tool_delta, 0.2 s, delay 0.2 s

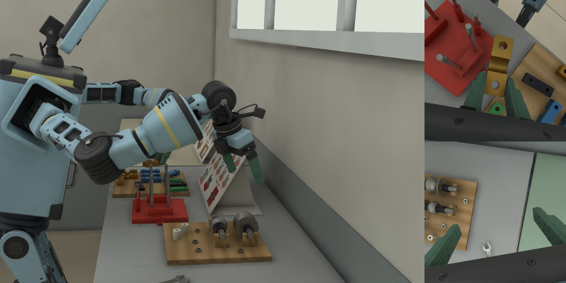R 89 347 1224, 34 92 20, 51 0 -86, 110. L -182 490 1875, -40 87 -29, -58 0 82, 28. Base. Camera 648, 1 22 98, 100 -3 0

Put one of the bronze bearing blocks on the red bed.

R500500500500500500500 L545430471477500541488 B500500500
